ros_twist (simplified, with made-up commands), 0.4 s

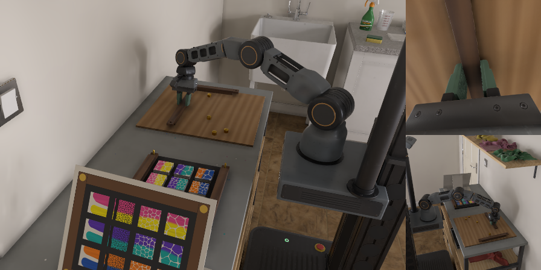R 616 -230 31, 0 21 -98, 100 1 0, 25. Base. Camera 221 1071 737, 19 -82 -54, -97 -25 4

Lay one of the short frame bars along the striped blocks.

twist: {linear: {x: -0.009, y: 0.034, z: 0.163}, angular: {x: 0.00, y: 0.00, z: -0.05}}
gripper: {position: 0.000}
cmd_vel: {linear: {x: 0.000, y: 0.000}, angular: {z: 0.000}}
